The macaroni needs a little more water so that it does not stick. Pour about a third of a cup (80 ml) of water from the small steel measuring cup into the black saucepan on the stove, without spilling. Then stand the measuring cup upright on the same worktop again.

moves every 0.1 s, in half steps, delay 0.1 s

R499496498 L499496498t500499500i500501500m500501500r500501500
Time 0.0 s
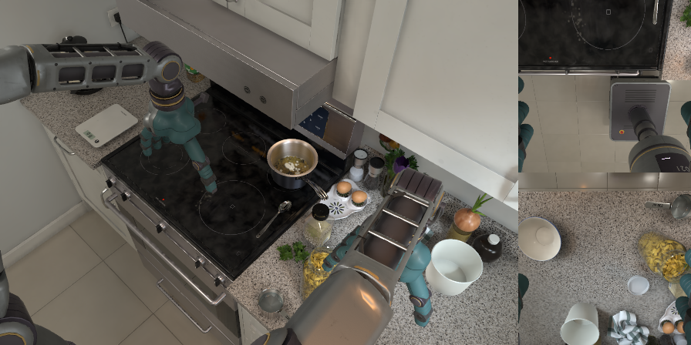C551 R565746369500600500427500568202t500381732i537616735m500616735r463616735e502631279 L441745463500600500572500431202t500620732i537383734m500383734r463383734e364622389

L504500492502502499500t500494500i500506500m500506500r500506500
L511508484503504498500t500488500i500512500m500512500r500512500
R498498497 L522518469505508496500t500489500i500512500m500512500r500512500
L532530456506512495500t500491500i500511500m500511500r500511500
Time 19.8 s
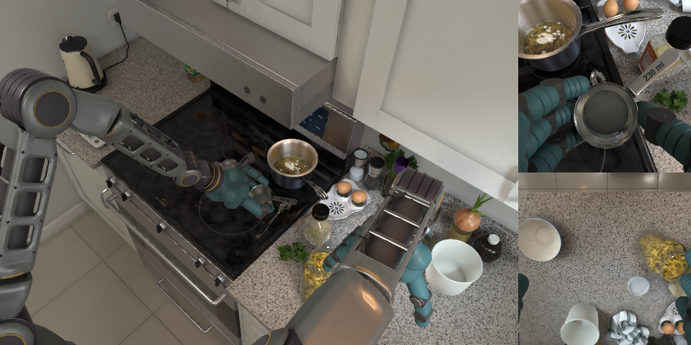C551 R565747368500600500427500568202t500381732i537616735m500616735r463616735e502631279 L496797468556577529546500411070t500551731i537469735m500454734r463465734e393638406

L472514383492522513500
L478514381494524512500
L487514382494526509500
L497516380496526508500
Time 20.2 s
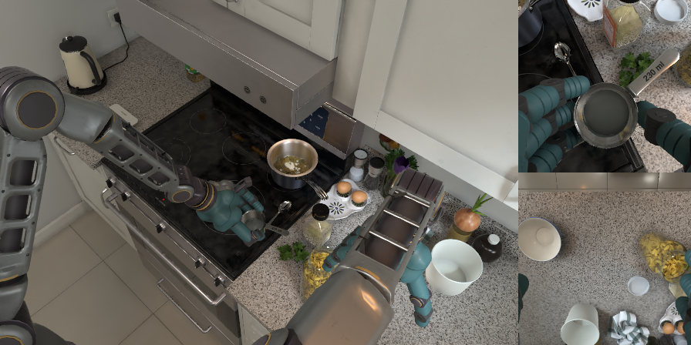C551 R565747368500600500427500568202t500381732i537616735m500616735r463616735e502631279 L490800442552583519532501405070t500551731i537469735m500454734r463465734e391633399

L508516381495526506500
L520518380495524506500e539504486
L530522387496522505500e556508481
L537528390498520504500
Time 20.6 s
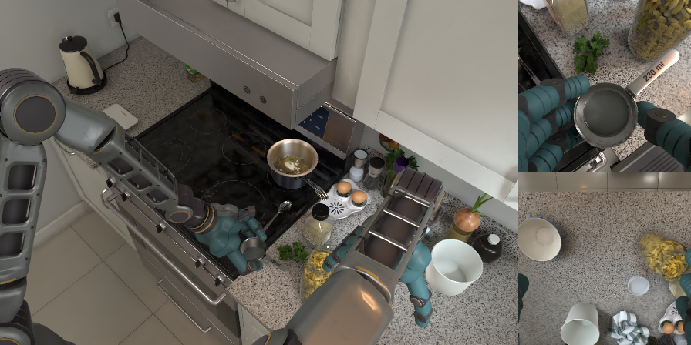C551 R565747369500600500427500568202t500381732i537616735m500616735r463616735e502631279 L492804419551585509516500401070t500551731i537469735m500454734r463465734e399632394

L539544403498516501500
L539556413498514501500
L531572434498512501500
L522576456
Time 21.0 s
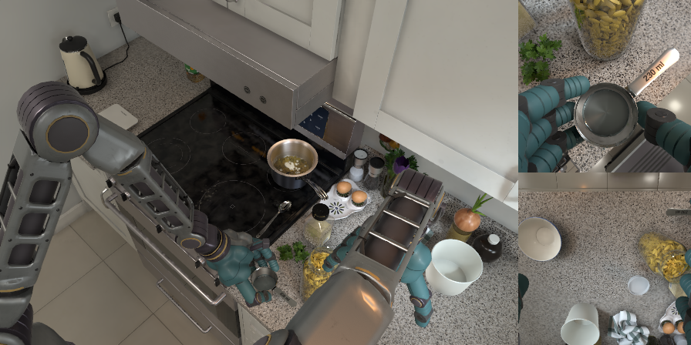C551 R565747368500600500427500568202t500381732i537616735m500616735r463616735e502631279 L501814399550586503505500400070t500551731i537469735m500454734r463465734e417638388

L509568476499504498500
L502552489
L496532498e536534508
L496522501
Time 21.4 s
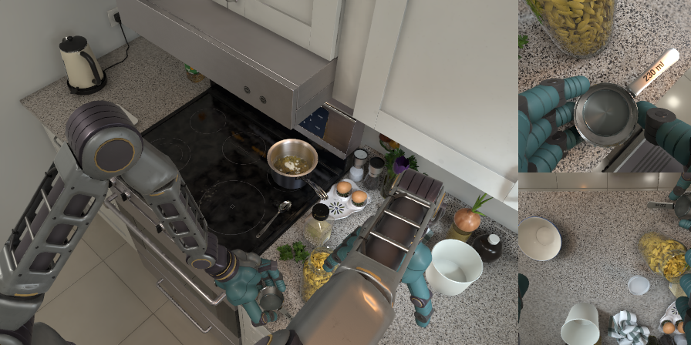C551 R565747368500600500427500568202t500381732i537616735m500616735r463616735e501631279 L503828395550587501502500400070t500551731i537469735m500454734r463465734e429646388

hold
hold
hold
hold
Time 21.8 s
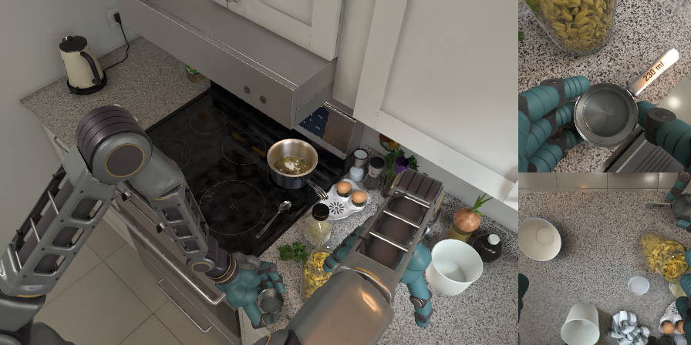C551 R565747368500600500427500568202t500381732i537616735m500616735r463616735e502631279 L503830395550586501502500400069t500552731i537469735m500454734r463465733e431647388

L496502498t500481496i500511497m500510498r500508498
Lt500494499i500504499m500504500r500503500
Lt500501500i500499500m500499500r500499500
Lt500501500i500499500m500499500r500499500
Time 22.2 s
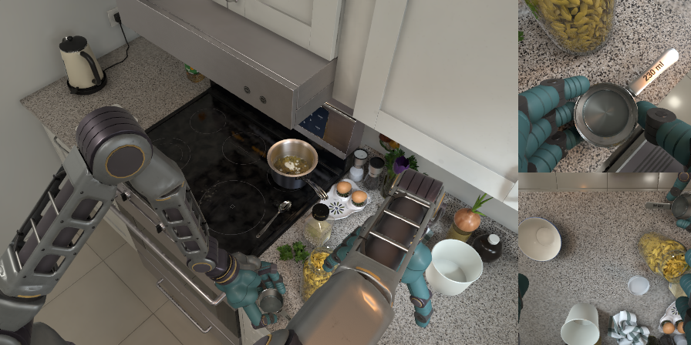C551 R565747368500600500427500568202t500381732i537616735m500616735r463616735e502631279 L503830395550587502502501400071t500553731i537468735m500453734r463465733e431647387

Lt500501500i500498500m500498500r500498500
Lt500502500i500498500m500498500r500497501
Lt500505500i500493500m500494500r500491501
Lt500512500i500484499m500489500r500479502
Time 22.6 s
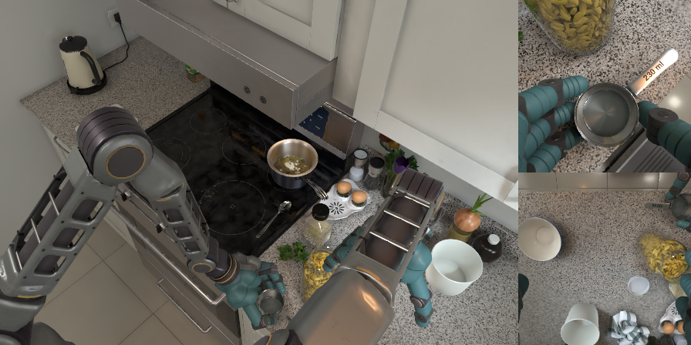C551 R565747368500600500427500568202t500381732i537616735m500616735r463616735e502631279 L504830395550587502502501400075t500555731i537466735m500452734r463464733e431647387

Lt500516500i500474499m500486500r500468501
Lt500510500m500491500r500469501
Lt500503500i500487500m500496500r500472501
Lt500498500r500480500
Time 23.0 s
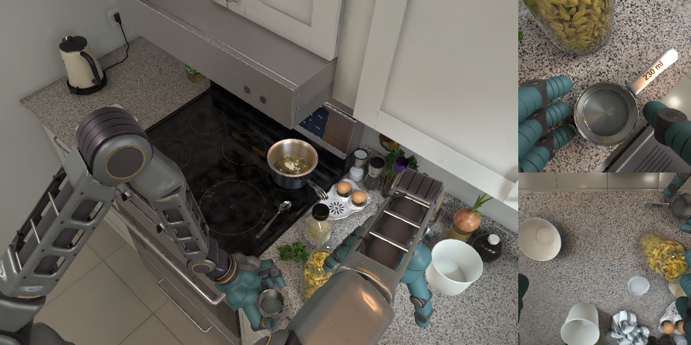C551 R565747368500600500427500568202t500381732i537616735m500616735r463616735e502631279 L503830394550587502502501400102t500568732i537441734m500438734r463439733e431647387

L497500502t500497500i500497500m500499500r500486501
L497488502r500493501
L495472504i500499500r500497501
L493446500r500507501
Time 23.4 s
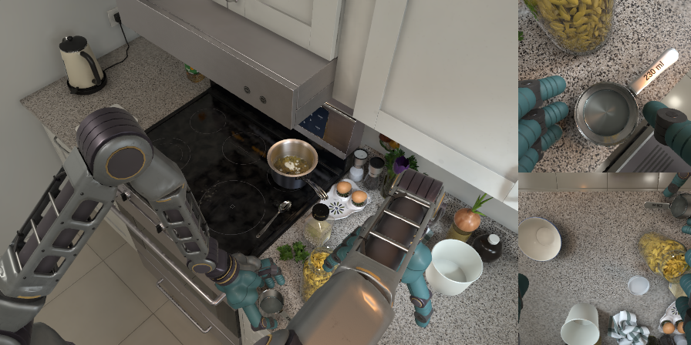C551 R565747368500600500427500568202t500381732i537616735m500616735r463616735e502631279 L503829395550587502503501400100t500566732i537437734m500438734r463424734e431646387

L490422497t500505500i500495500m500494500r500507500
L486402495t500510500i500489500m500489500r500501500
L481394492t500512500i500488500m500488500r500496500
L472392489t500508500r500495500
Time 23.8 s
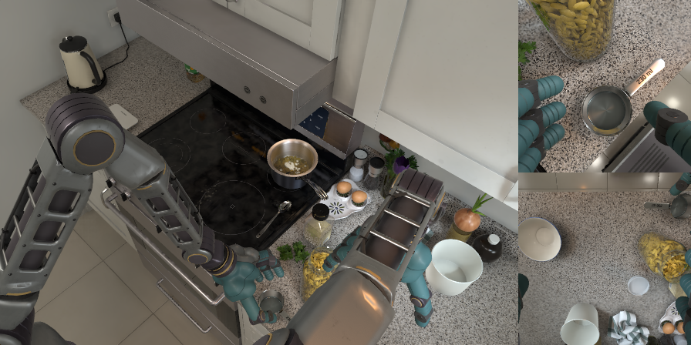C551 R565747368500600500427500568202t500381732i537616735m500616735r463616735e502631279 L502813394551586502503500400113t500572732i537430735m500430734r463429734e412633385

L465394486
L453400480
L446406478500502500500
L441420475
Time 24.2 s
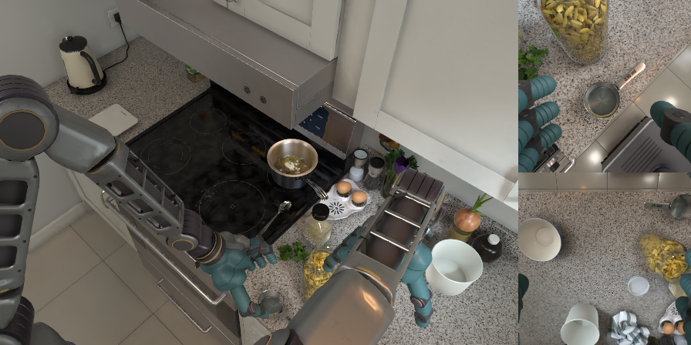C551 R565747368500600500427500568202t500381732i537616735m500616735r463616735e502631280 L494793391551586502503500400124t500577732i537425734m500425734r463425734e389621381

L441436475
L452456479
L466472485
L483488490
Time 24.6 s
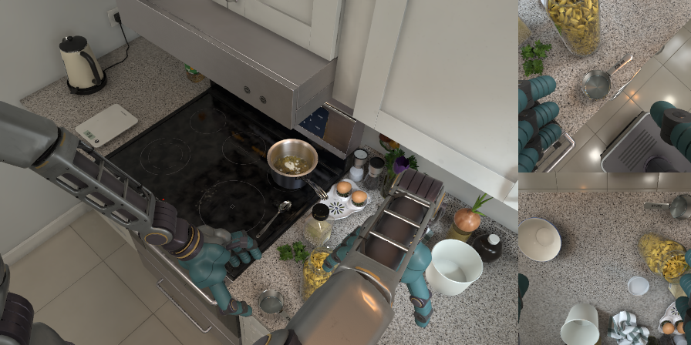C551 R564746368500600500427500568202t500381732i537616735m500616735r463616735e502631280 L485781387551586502503501400124t500577732i537425734m500425734r463425734e374617377

hold
hold
hold
hold
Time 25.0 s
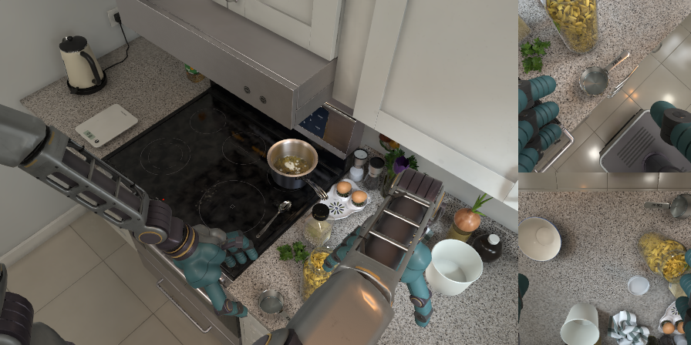C551 R565747369500600500427500568202t500381732i537616735m500616735r463616735e502631280 L483780386551586501502500400124t500577732i537425734m500425734r463425734e371617377

hold
hold
L496498501
hold
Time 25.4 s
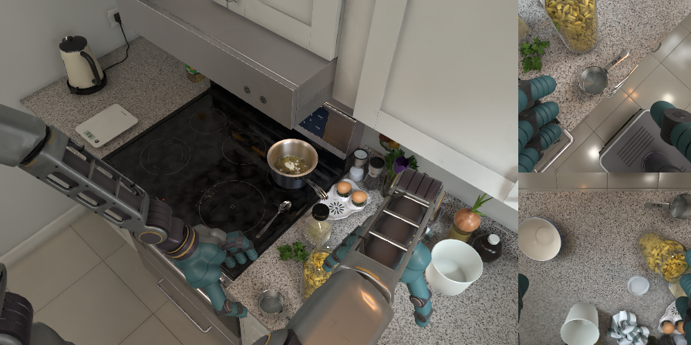C551 R565747368500600500427500568202t500381732i537616735m500616735r463616735e502631280 L483780386551586501502500400124t500577732i537425734m500425734r463425734e371617377

hold
hold
hold
hold
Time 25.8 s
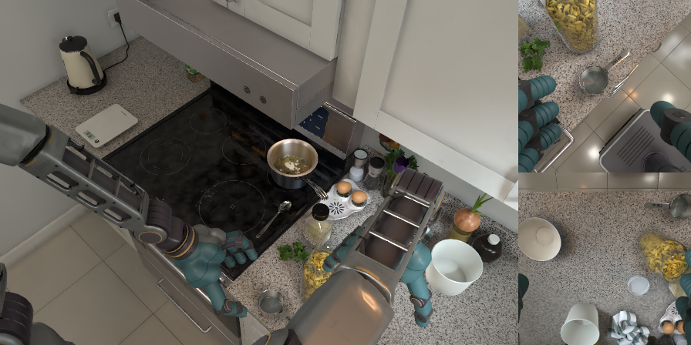C551 R565747368500600500427500568202t500381732i537616735m500616735r463616735e502631280 L482780386551586501502500400124t500577732i537425734m500425734r463425734e370617377

hold
hold
hold
hold
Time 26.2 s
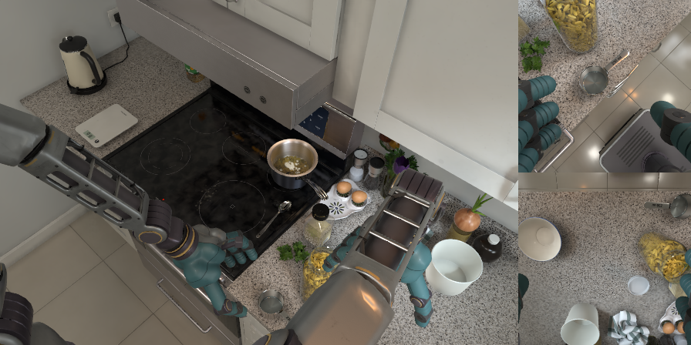C551 R565747368500600500427500568202t500381732i537616735m500616735r463616735e502631280 L482780386551586501502500400124t500577732i537425734m500425734r463425734e370617377

hold
hold
hold
hold
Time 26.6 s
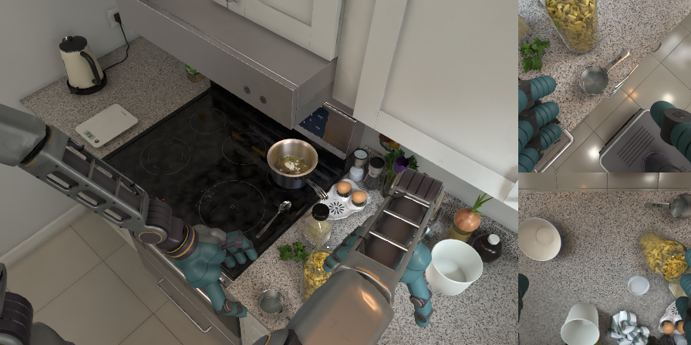C551 R565747368500600500427500568202t500381732i537616735m500616735r463616735e502631280 L482780386551586501502500400124t500577732i537425734m500425734r463425734e370617377

hold
hold
